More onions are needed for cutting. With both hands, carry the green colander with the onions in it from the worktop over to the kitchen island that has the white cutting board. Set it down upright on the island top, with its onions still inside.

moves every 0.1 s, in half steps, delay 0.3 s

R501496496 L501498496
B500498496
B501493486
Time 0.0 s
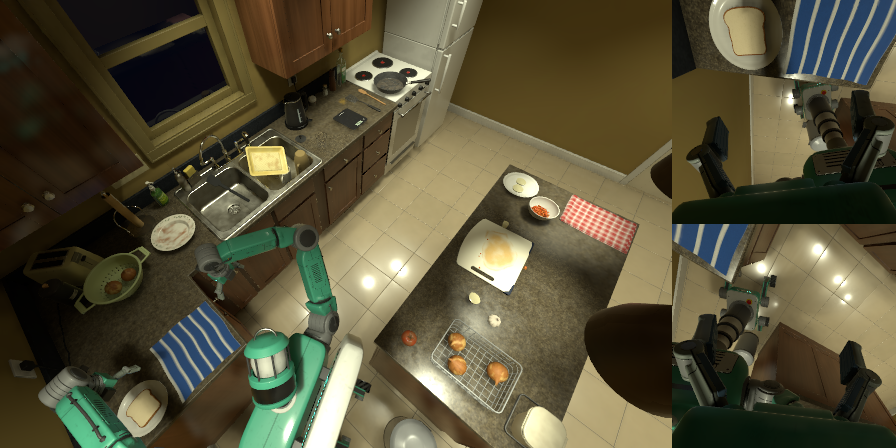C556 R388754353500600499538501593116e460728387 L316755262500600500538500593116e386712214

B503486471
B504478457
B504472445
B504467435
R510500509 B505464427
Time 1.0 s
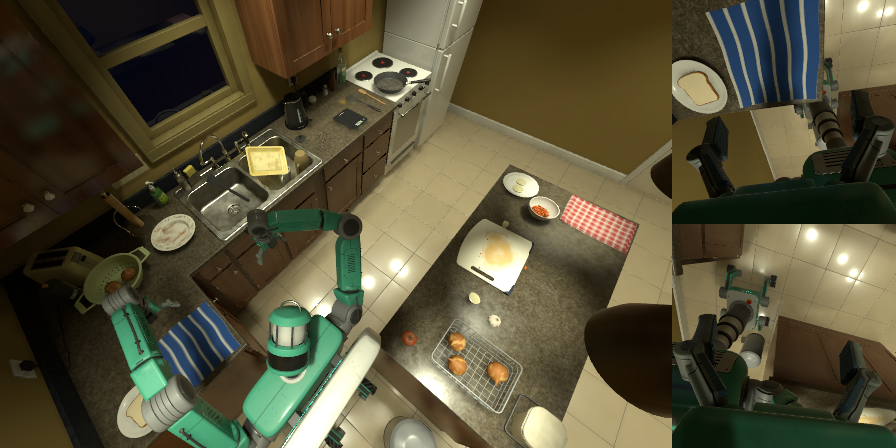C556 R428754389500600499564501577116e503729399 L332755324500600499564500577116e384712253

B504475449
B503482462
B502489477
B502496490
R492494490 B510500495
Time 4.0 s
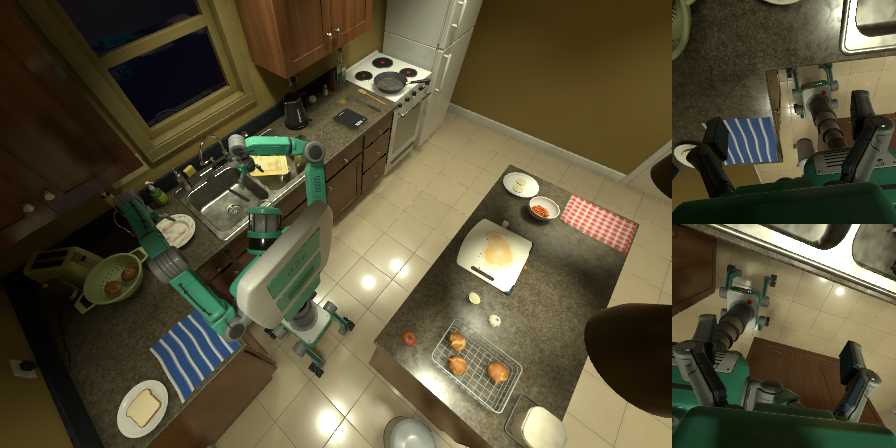C556 R381754488500600499557501582116e464728501 L291755414500600500557500582116e350712351

B526490535
B516494521
hold
hold
hold
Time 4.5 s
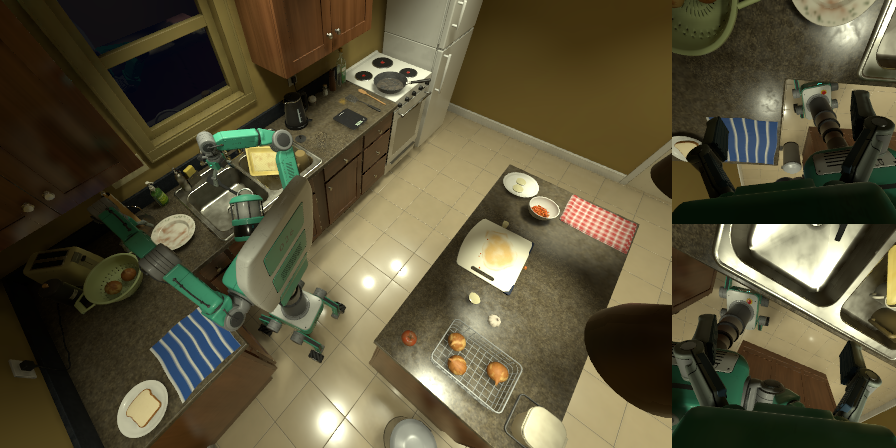C556 R349754494500600499541500591116e424728524 L273755406500600500541500591116e342711354

hold
hold
hold
hold
hold
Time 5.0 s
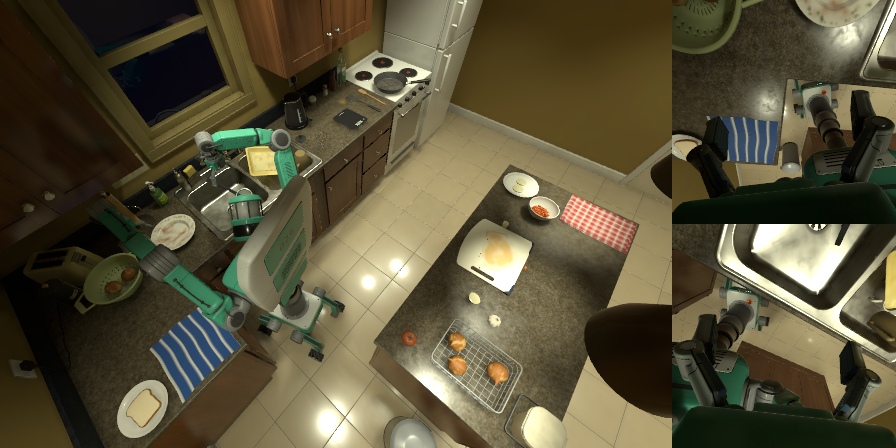C556 R348754493500600500541501591116e421728525 L273755405500600500541500591116e341711354

hold
hold
R484506483499502506460 L487504484501500502460
R465514468495504511460 L472510470504502507460
R446524453492508515460 L456516454508502510460
R435530446491510518460 L448520445507504512500
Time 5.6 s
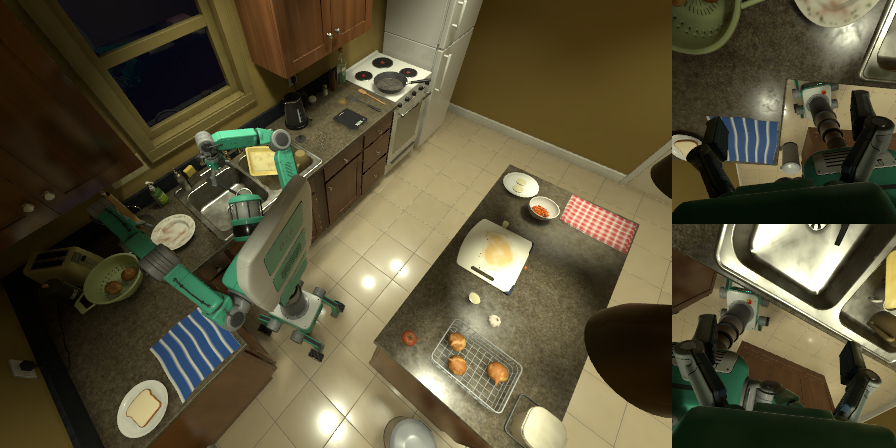C556 R348754494500600499541501591116e422728525 L273755405500600500541500591116e341712355

R427534438491510520473 L440526437509504515500
R420538434490510522500 L436528434508504517460
R416540431488510524500 L433530431508502517460
R414540431487510526500 L434530434508502517464
R414538433487510526500 L434532436508504517500
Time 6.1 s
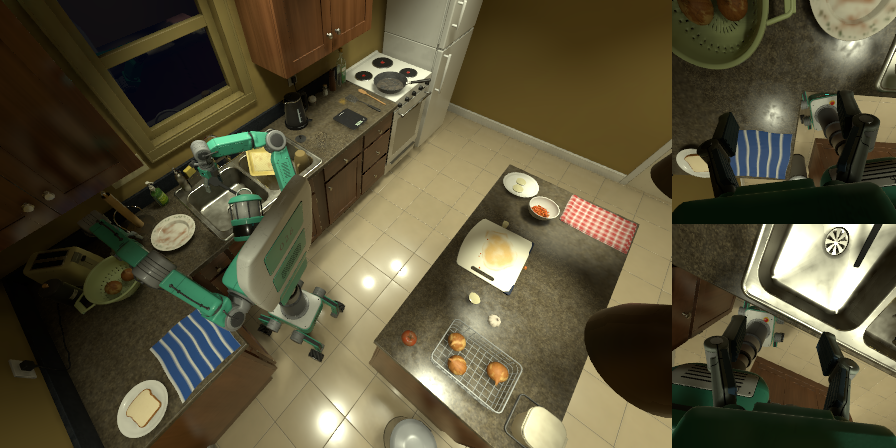C556 R334761483487599494546512588076e414728523 L262760395492600505543499590086e339711346

R416540433488512524500 L434532436508504517500
R418540434488512524500e450502471 L434534434508502517500
R416540433489510526500 L434534436508502517500
R416540433489510526500 L434534436508504517500
R416540433487512526500 L433534438510504517500
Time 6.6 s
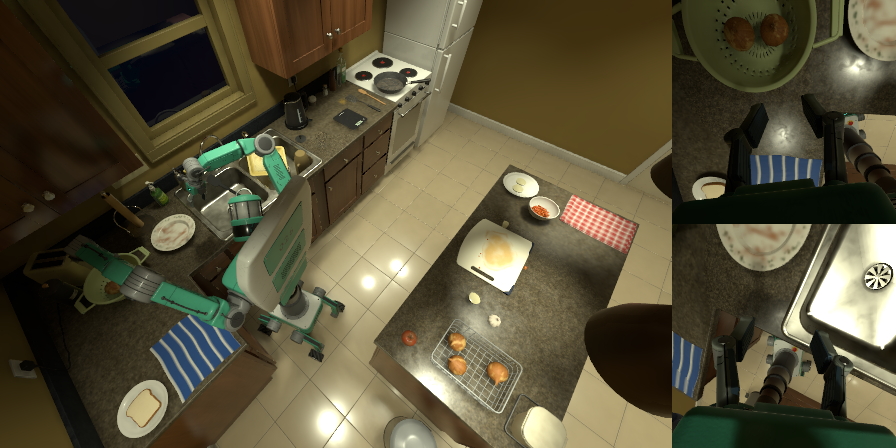C556 R312772467467593487550530581062e402729518 L244769378478597513546498589040e333712334

R417542436487512526500 L433536440510504519500
R417542438487512528500 L435538440510504519500
R417542438487512528500e444504438 L436538442510502519500
R416542439487512528500e445500424 L436540442510502519500
R416542441486514530500e447498410 L437540447510504519500
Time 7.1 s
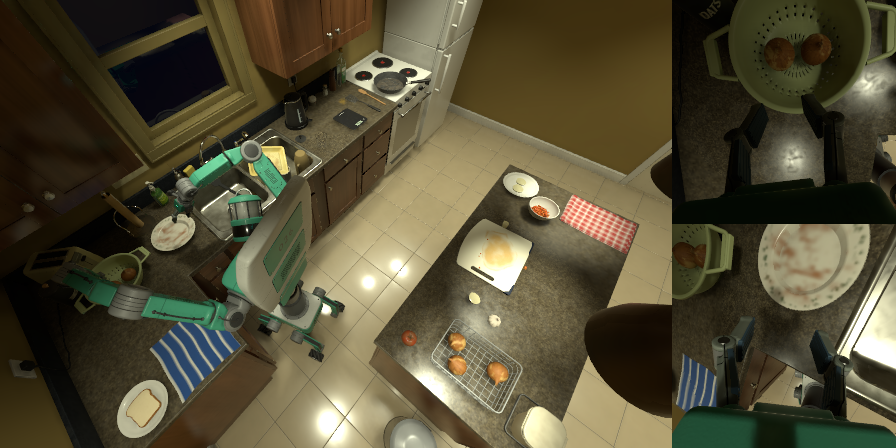C556 R289784450447583482550547572062e388730508 L226779362466591522549498587040e324718322

R417540444485514533500e450498396 L439542449509504521500
R430538451486514531500e455504400 L445536457509504521500
R442534458487512528500e450530438 L453532465510504519500
R449530466487512526500e441564487 L461528476510504519500
R453528474487510528500e438588517 L467528483510504519500
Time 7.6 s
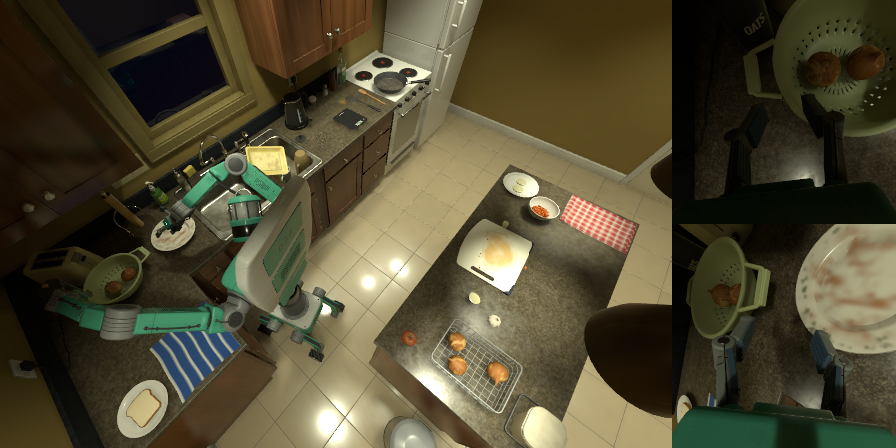C556 R267796434427565481544567560062e374730488 L208790348452582531552499585040e315728309

R459524481488510524500e447584515 L473528491507502514500
R468520488e459562498 L478526497504500507500
R477512492 L485516500
R491506496 L496508499
hold
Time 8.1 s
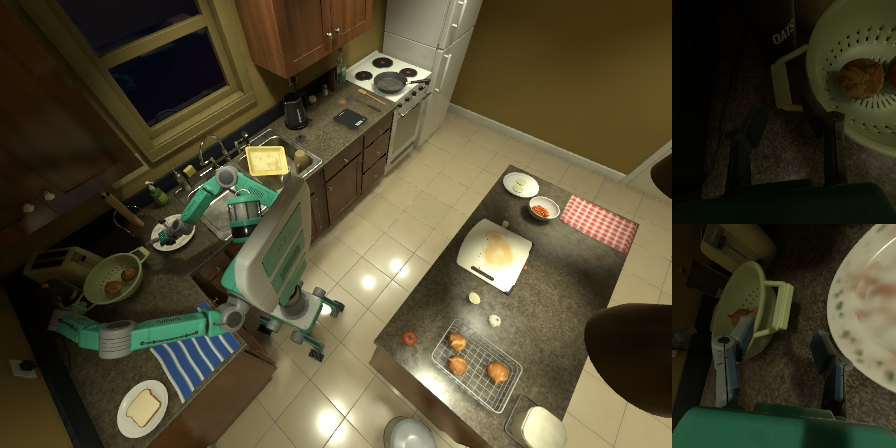C556 R253805425413546483534581549062e362744483 L197800341442572539555500583040e309739299

R506496501500500502500
hold
hold
hold
R504496501
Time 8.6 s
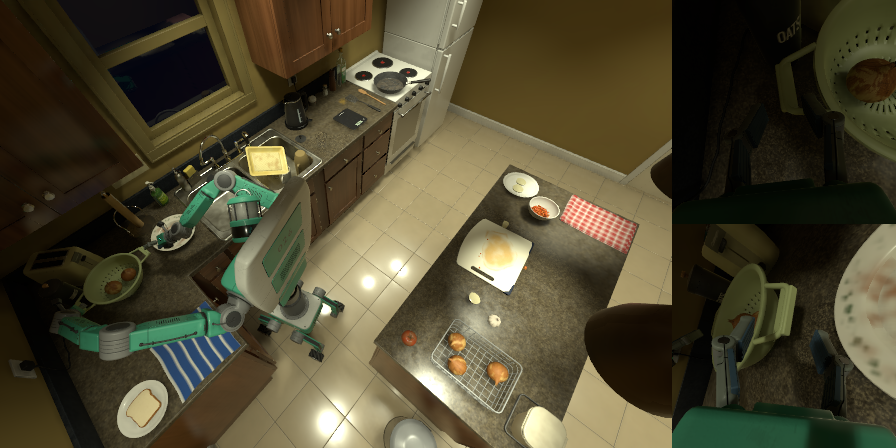C556 R250807424412544484532582548062e359748482 L195803341441571539555500583040e307742299

R506494501 L505494503
L507492504
hold
hold
R504496501
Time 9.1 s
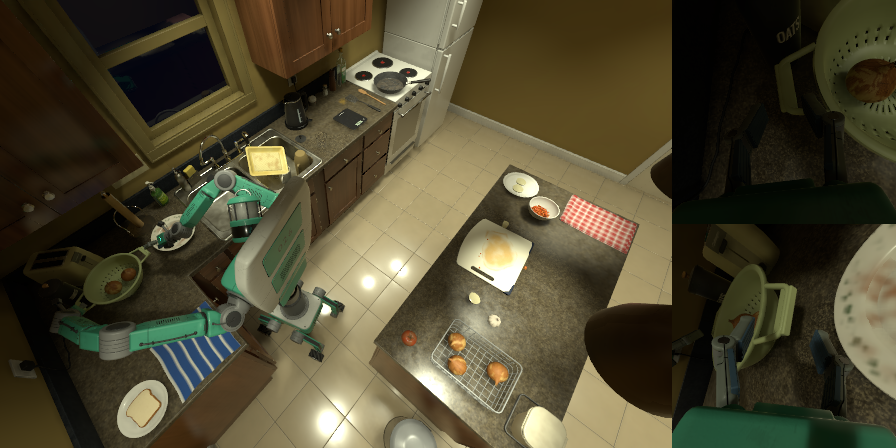C556 R250807424412544484532582548062e359748482 L195803341441571539555500583040e307742299

hold
R492504500 L494506507
R471516499 L479522517500502502500
R450526495 L466540527
R438530492 L459550531
R443526490 L462546527
R455520491 L471534524
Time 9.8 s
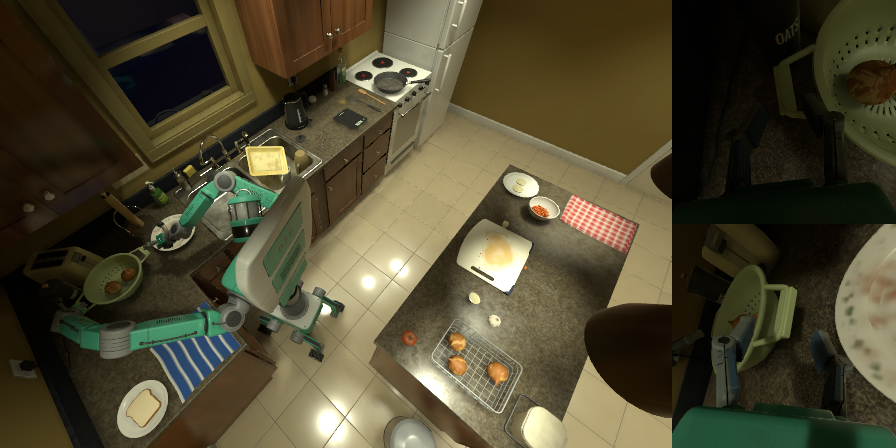C556 R247808424412544484532582548062e357750480 L193804342441571539556500583040e305743300

R472512495 L483518516
hold
L503496503
hold
R506496501500500500460 L506496501500500500460
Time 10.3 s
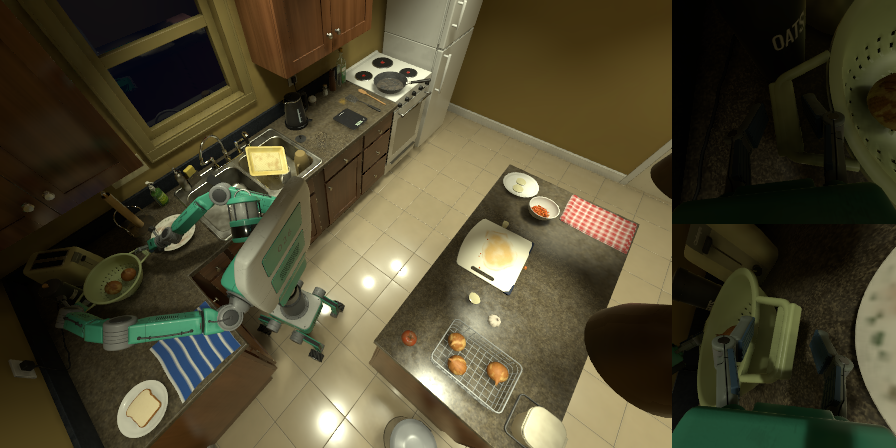C556 R233815421412544484532582548062e351759470 L184816349441571540556500583040e297754308

R504498501500500500460 L504496501
R504498501500500502460
hold
R505498503500500500460
R506496501500500500466
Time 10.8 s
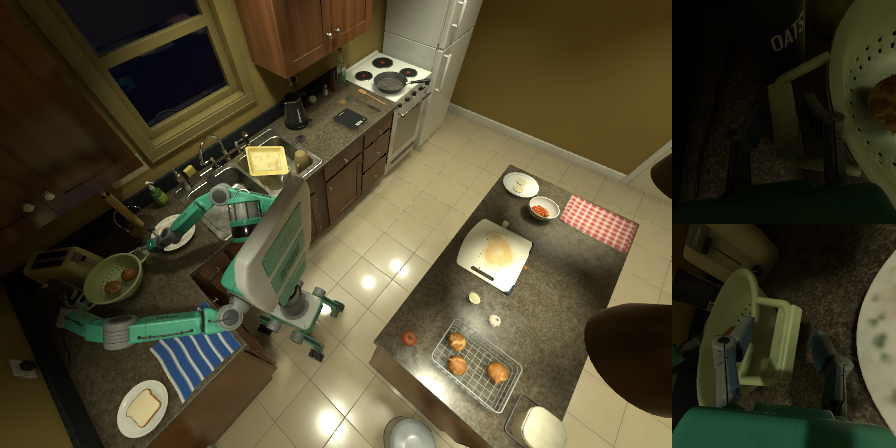C556 R233815421412544484532582548062e351759470 L184816349441571540556500583037e296754308

hold
hold
hold
hold
hold
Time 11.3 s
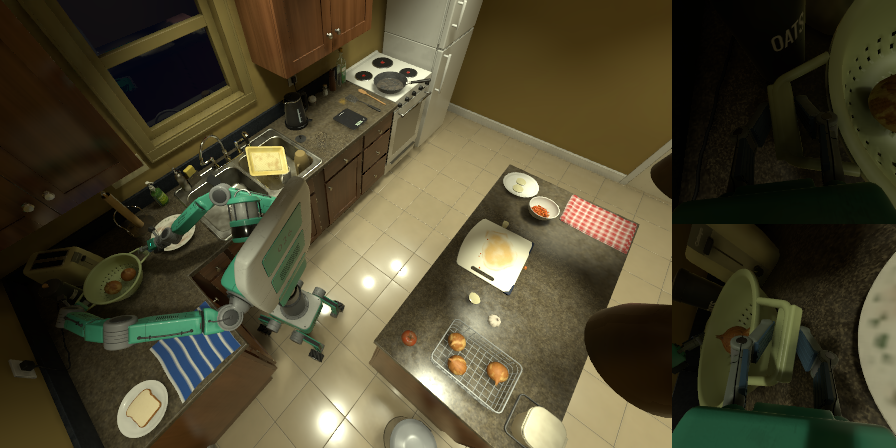C556 R233815421411543483531582547024e351760470 L184816349441571540556500583024e296755308

hold
R507498504
R509498504
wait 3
R507486504 L502482499
R507472504 L502466499
R507450504 L504444499
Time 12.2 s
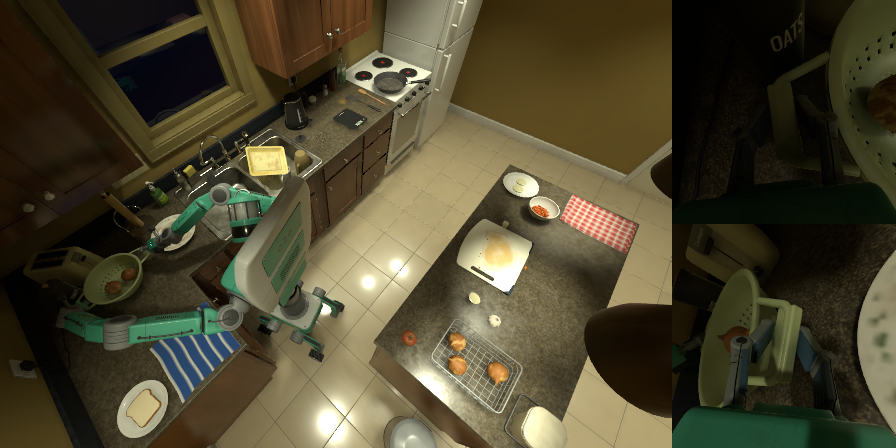C556 R233815421411543483531582547024e351760471 L184816349442571540556500583024e296754308

R509434504e514464479 L508428500
R514414510e518460494 L513410505
R523406516e523456508 L521400514
R540412531502498499500e532448527 L541404525500498502500
R557428545 L562420539500496502500
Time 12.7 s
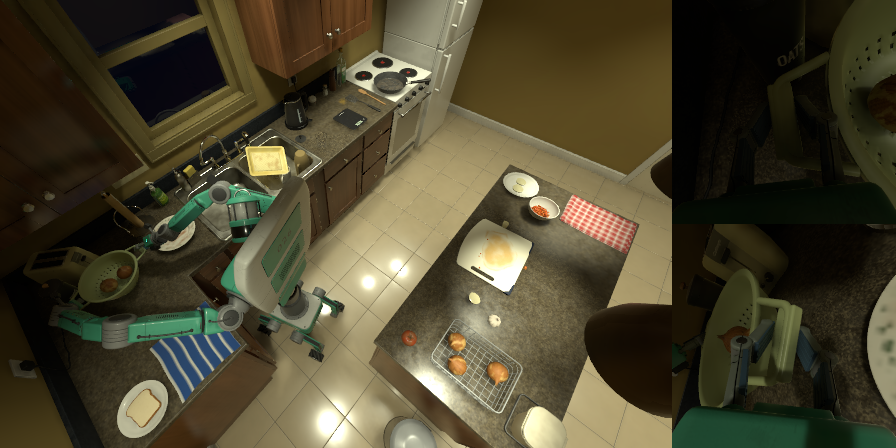C556 R233805421412543483531582547024e353754469 L184806349442571540556500583024e298751308

R572450560502496499500 L582442550500496500500
R580468566502496499500 L590462558500496500500
R582484568500496498500 L592478559500496500500
R580492568500496498500 L592486559498496500500
R580496568500496498500 L593490557498496500500
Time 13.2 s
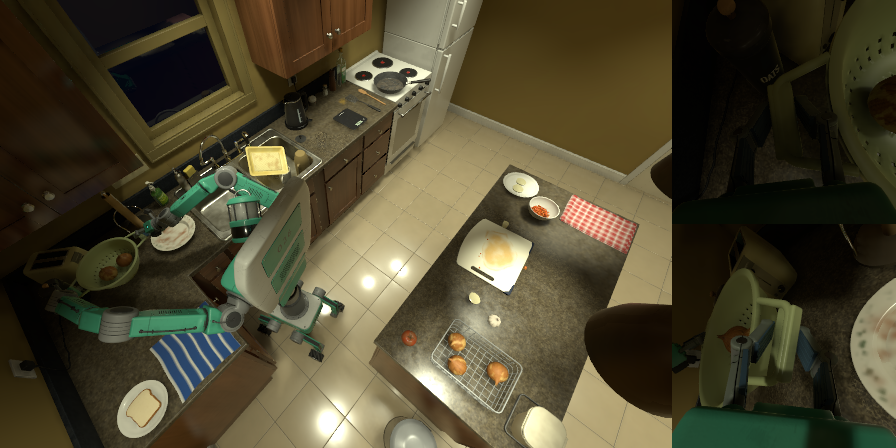C556 R245787431412543480530582548024e363739479 L197788357440570538553500585025e309734311

R580496568502496499500 L595492557500496500500
R580496566502496499500e558492571 L593494555500496500500
R578496565502496499500e562494565 L593494555498496500500
R578498565500496498500e566492558 L593494557498496500500
R578498567500494498500e571492553 L593496557498496500500
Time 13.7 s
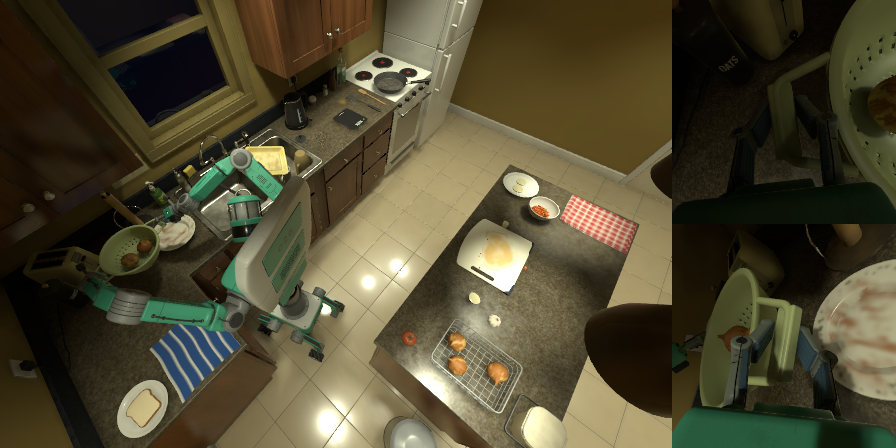C556 R264785448413543476527582550024e379734503 L221786372438570535549500587024e326717320

R576498565e573492547 L591496556500496500500
R573498562502496499500e573492539 L586496553500496500500
R563498553e565490529 L575496546
R553498544502498499500e554488516 L563496537498498500500
R539498533502498499500e539488508 L547496526
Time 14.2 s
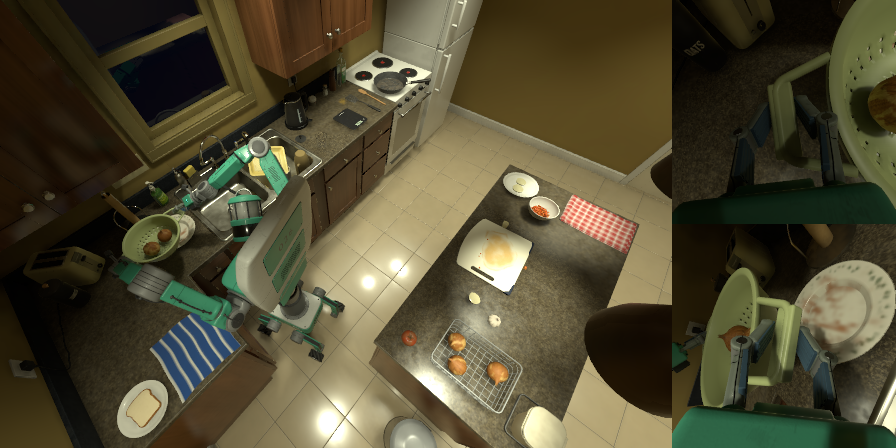C556 R285784466414543471524583551023e401734523 L246786388436570531544500590024e347706338

R528498521e527490501 L532496519500500500500
R514498510e511490497 L516496508
Re500492492
hold
hold
